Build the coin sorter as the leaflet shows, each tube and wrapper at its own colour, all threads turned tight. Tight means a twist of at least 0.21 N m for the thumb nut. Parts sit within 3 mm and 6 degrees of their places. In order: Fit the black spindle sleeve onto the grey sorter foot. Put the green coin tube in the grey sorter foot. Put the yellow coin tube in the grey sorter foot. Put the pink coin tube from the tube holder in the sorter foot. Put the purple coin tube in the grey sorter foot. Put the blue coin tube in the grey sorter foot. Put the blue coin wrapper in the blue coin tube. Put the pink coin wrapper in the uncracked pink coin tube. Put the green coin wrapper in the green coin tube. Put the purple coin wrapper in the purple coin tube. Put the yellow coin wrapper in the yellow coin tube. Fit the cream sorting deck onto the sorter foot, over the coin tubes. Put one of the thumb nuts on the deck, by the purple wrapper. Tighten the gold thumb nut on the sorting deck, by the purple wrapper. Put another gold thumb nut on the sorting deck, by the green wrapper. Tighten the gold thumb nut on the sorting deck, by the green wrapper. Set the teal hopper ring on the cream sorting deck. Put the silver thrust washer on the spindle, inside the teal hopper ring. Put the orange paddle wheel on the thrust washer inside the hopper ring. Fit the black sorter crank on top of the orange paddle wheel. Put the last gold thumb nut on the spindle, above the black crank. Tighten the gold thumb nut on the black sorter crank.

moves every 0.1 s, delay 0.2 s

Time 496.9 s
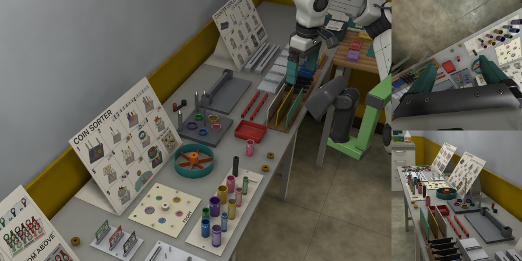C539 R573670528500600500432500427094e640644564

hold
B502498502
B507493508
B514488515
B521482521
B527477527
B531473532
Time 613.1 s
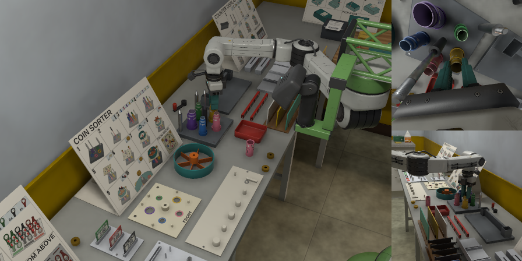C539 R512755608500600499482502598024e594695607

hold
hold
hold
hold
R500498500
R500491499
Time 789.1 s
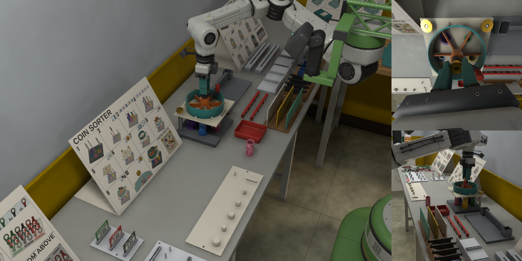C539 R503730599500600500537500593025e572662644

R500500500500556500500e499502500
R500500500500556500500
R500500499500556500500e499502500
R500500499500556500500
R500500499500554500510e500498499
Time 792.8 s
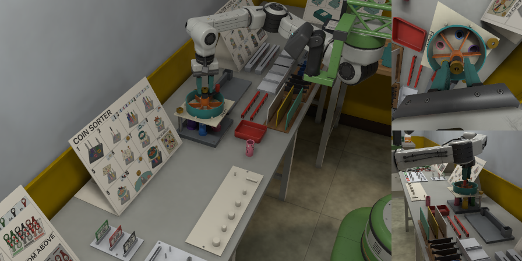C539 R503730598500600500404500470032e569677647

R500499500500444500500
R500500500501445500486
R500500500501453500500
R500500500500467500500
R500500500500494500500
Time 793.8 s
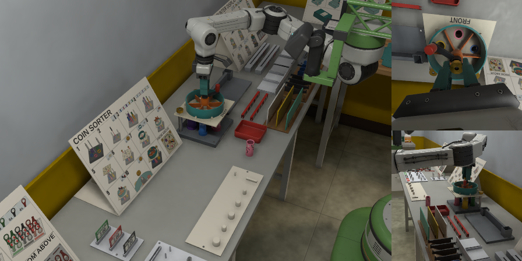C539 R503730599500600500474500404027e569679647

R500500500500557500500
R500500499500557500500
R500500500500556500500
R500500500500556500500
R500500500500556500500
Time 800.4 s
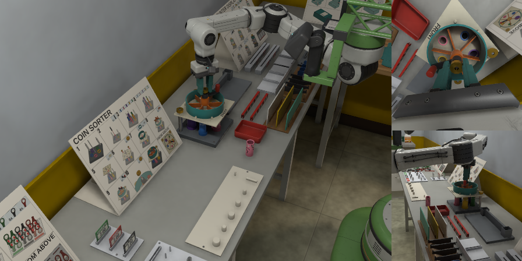C539 R503731599501600500407500464027e569677647

R500499499500557500500
R500499499500557500500
R500499499500556500500
R500499499500556500500
R500499499500557500500
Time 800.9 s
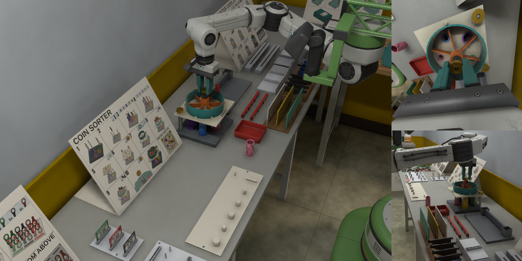C539 R503731599500600500422501563027e570676647

R500499499500557500500
R500499499500556500500
R500499499500556500500
R500499500500556500500
R500499500500556500500
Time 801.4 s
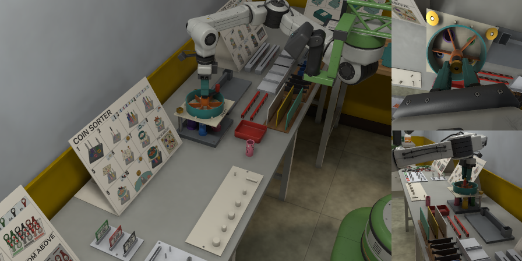C539 R503731599500600499515501599027e570672647

R500499500500557500500
R500499500500557500500
R500499500500556500500
R500499500500556500500
R500499500500556500500
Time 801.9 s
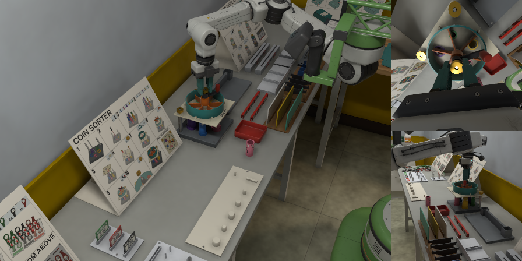C539 R503731598500600500593501536027e571667645

R500499500500555500510
R500499500500546500505
R500499500500535500500
R500499500500520500500
hold
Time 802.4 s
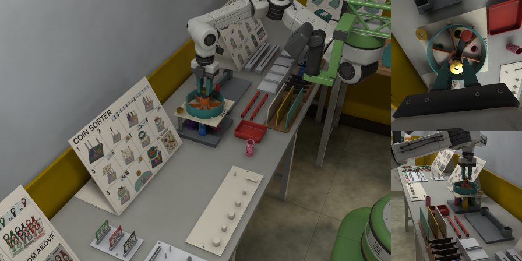C539 R503731598500600500584500446027e572662644

hold
hold
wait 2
R501500500500487500500
R501500500500472500500
R500500500500458500500
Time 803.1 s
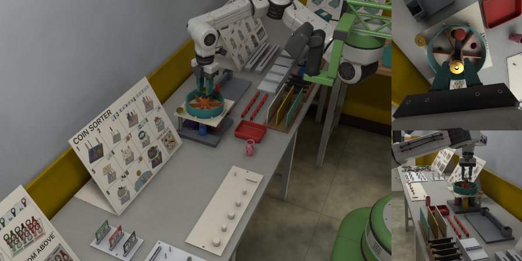C539 R503731598500600500577500437032e572661643

R500500500501449500500
R500499500501445500500
R500499500500444500500
R500500500500444500500
R500500500500444500500
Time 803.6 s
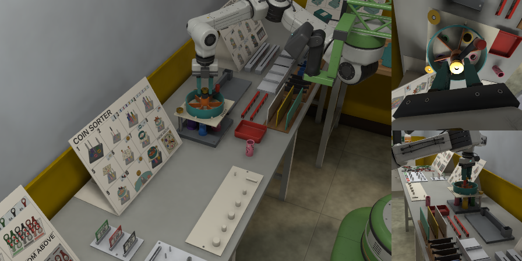C539 R503731598500600500600500510032e571665645

R501499500500444500500
R500500500500444500500
R500500500500444500500
R500500500500444500500
R501499500500444500500
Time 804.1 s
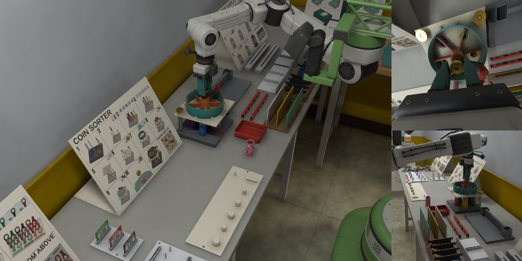C539 R503731598500600500542501591032e571670646

R501500500500444500500
R500500500500443500500
R500500500500443500500
R500499499500444500500
R500499500500444500500
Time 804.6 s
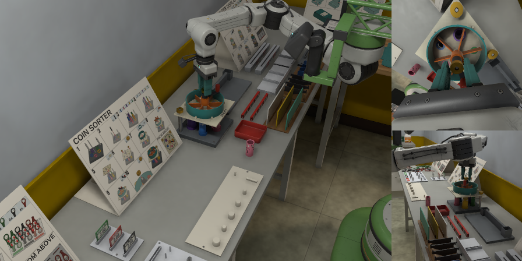C539 R503731599500600499442500582032e570674647

R500500500500444500500
R501500500500444500500
R500499500500444500500
R500499500500444500500
R500500500500444500500
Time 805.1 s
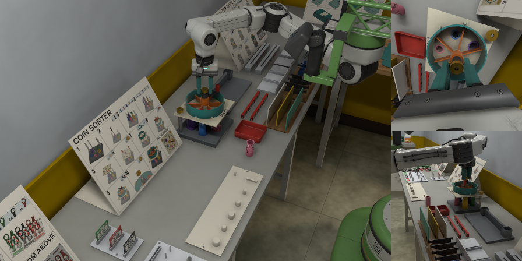C539 R503731598500600500400500491032e569677647

R501500500500444500500
R500500500500443500500
R500500500500445500486
R500500500501454500500
R500499500501467500500
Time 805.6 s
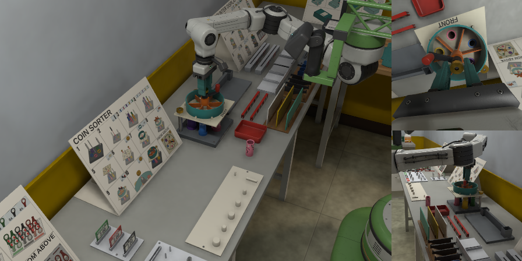C539 R503731599500600500458500409032e569679647

R500499499500494500500
R501500500500520500500
R501500500500540500500
R501500500500551500500
R501500499500556500500e500501500
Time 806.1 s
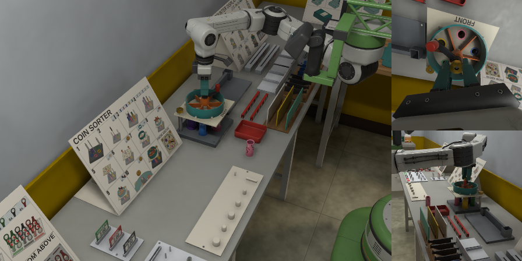C539 R503731599500600501490501400027e569680647

R501500499500556500500
R501500499500556500500
R500500499500557500500
R500500499500557500500
R500500499500556500500
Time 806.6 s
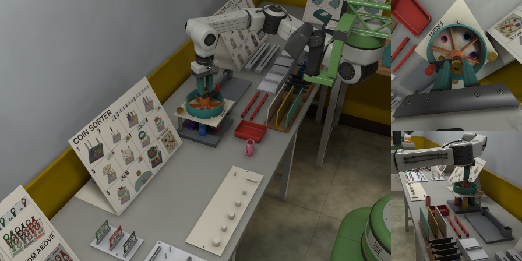C539 R503731599500600500411501454026e569679647

R500500499500556501500
R500500500500556501500
R500500500500556500490
R501500500500557500500
R501500500500557500500
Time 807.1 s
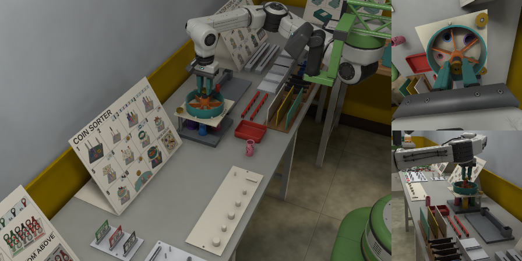C539 R503731598500600500416500554026e569676647

R501500500500556500500
R501500500500556500500
R501500500500556500500
R501500499500556500500
R501500499500556500500
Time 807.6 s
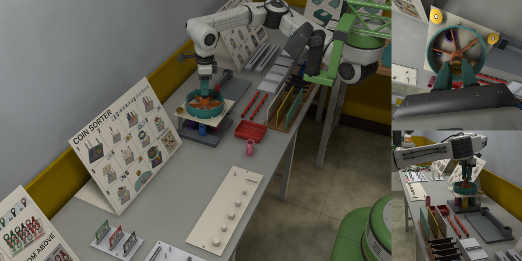C539 R503731599500600500505500600025e570672646

R501500499500556500500
R501500499500556500500
R501500499500556500500
R501500499500556500500
R500500499500556500500
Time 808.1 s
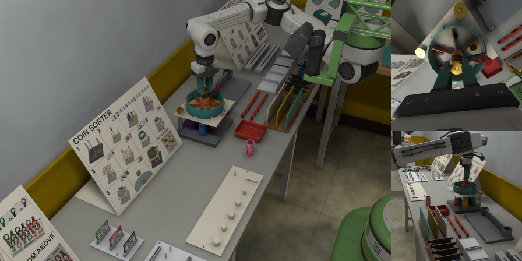C539 R503731599500600500589500546025e571668646

R500500499500555500510
R500500499500547500507
R500500499500535500500
R500500499500519500500
hold
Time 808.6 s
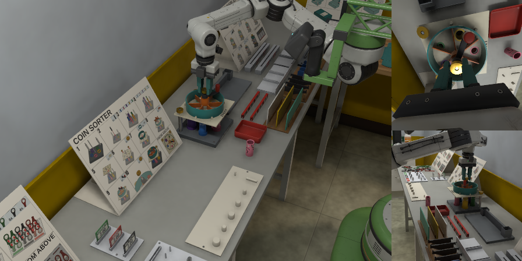C539 R503731599500600500587500451025e572663644

R500499500500501500500
hold
hold
hold
R500500500500487500500
R500500500500472500500
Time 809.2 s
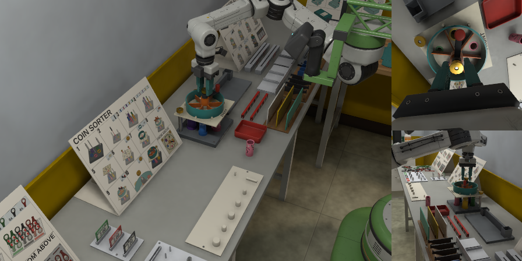C539 R503731599500600500577500437032e572662643

R500500500500458500500
R500499500500449500500
R500499500500445500500
R500500500501444500500
R500500500500444500500
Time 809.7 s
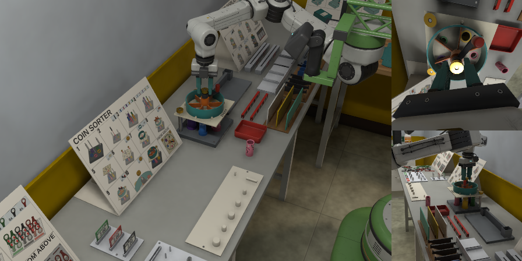C539 R503731598500600500600500499032e571665644

R500500500500444500500
R501499500500444500500
R501500499500444500500
R500500500500444500500
R500500500500444500500
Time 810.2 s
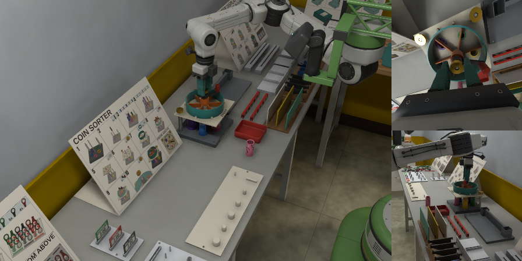C539 R503731598500600500551500586032e571670646

R500499500500444500500
R500499500500443500500
R500500500500443500500
R501500500500444500500
R501500500500444500500
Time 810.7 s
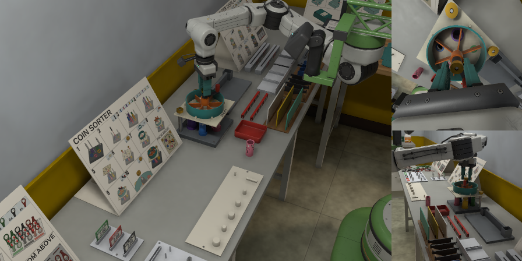C539 R503731598500600500451500587032e570673647

R500499500500444500500
R500500500500444499500
R500500500500444500500
R500500500500444500500
R500499500500444500500
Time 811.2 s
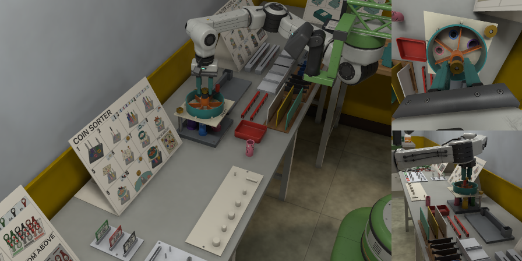C539 R503731599501600500400501501032e569677647

R500500499500444500500
R501500500500444500500
R501499500500443500500
R500499500500445500486
R500500500500454500500
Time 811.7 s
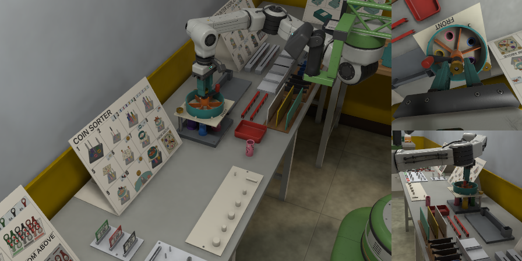C539 R503731599500600500449500414032e569679647

R500500500501468500500
R500499500501494500500
R500499500500521500500
R500500500500542500500
R500500500500553500500
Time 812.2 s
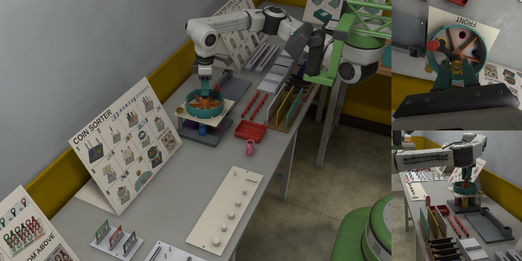C539 R503731599500600500496500400027e569680647

R500500500500558500500e500500500
R500500500500559500500
R500500500500559500500
R500500500500559500500
R500500500500559500500
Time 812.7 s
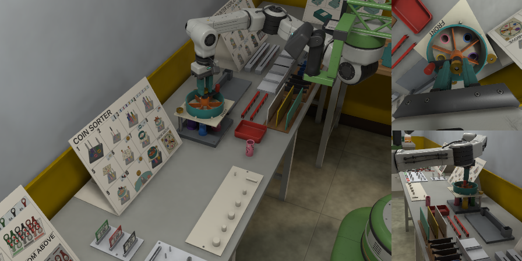C539 R503731599500600500414500450027e569679647

R500500500500559500500
R500500500500558500500
R500500500500558500500
R500500500500559500500
R500500500500559500500
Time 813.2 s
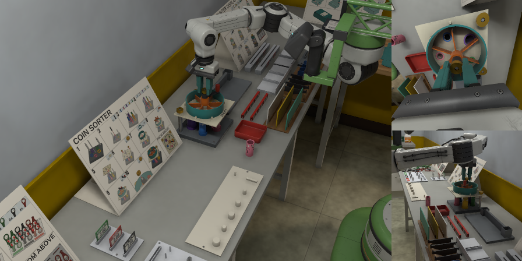C539 R503731599501600500415501553027e569677647

R500500500500559500500
R500500500500557500500
R500500500500548500500
R500499500500539500500
R500499500501535500500
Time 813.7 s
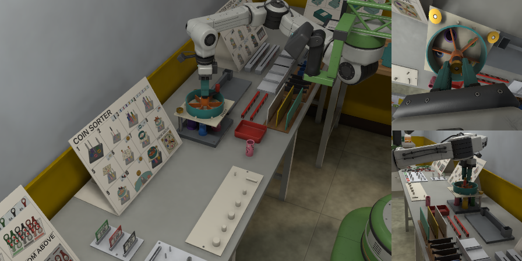C539 R503731599500600499505501600027e570673647

R500499500501533500500
R500499499500533500500
R500499500500534500500
R500499500500534500500
R500499500500534500500
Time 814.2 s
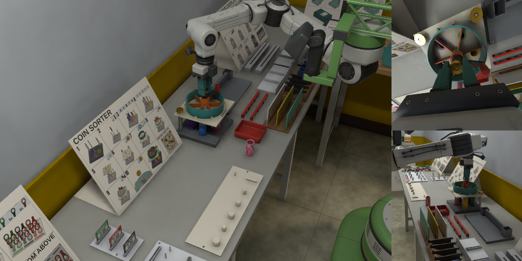C539 R503731599500600500564500577027e571670646

R500499499500534500500
R500499499500534500500
R500499500500534500500
R500499500500532500500
R500500500500520500500
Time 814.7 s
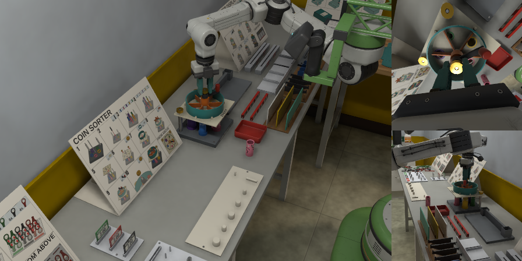C539 R503731599500600500597500525027e571667645

hold
hold
hold
R500500500500501500511
hold
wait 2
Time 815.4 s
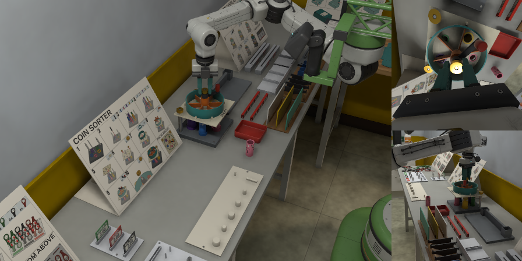C539 R503731598500600500600500502026e571666645

hold
hold
R500494500500500500489
R500485500
R505476497500500500505
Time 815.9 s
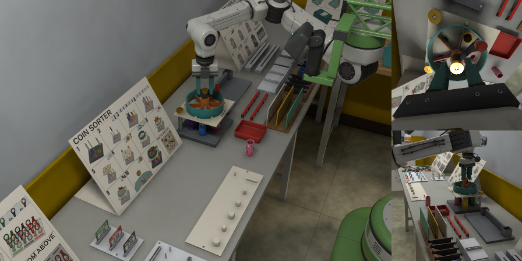C539 R503731599500600500600500502037e571666645

R514469493e509486502
R525467488500500500532e512489506
R535470484e513496510
R541473480500500500540e514495510
R544476479500500500534e512496508
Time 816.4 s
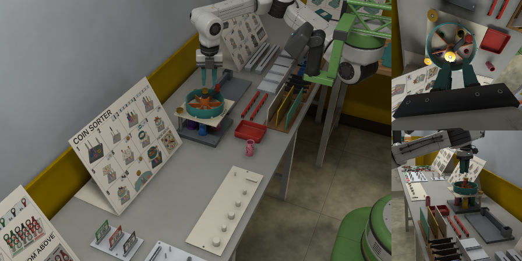C539 R508719596500600500600500501031e575660646

R539481482500500499531e507500506
R528487487500500499500e504500504
R516492492
R507496496
hold
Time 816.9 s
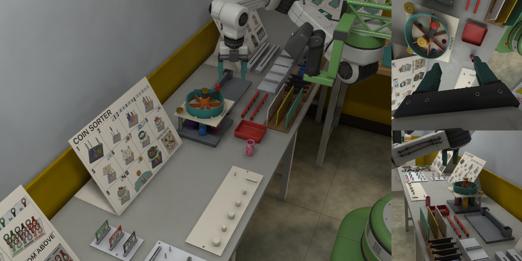C539 R528707586499600500600501501076e580659650

hold
hold
hold
hold
hold
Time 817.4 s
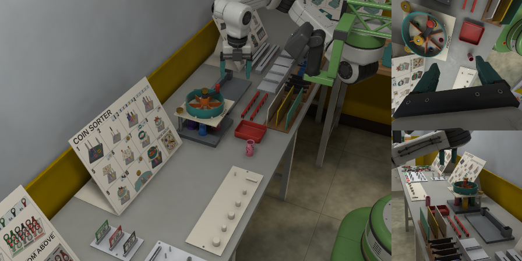C539 R530706585500600500600500501080e581658650

hold
hold
hold
hold
hold
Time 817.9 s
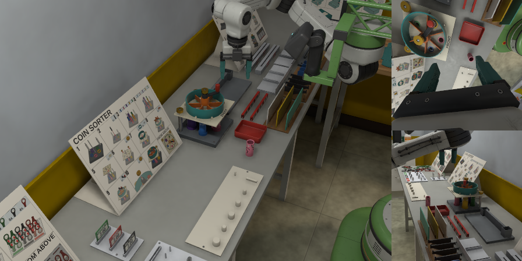C539 R530706585500600500600500501080e580658650

done
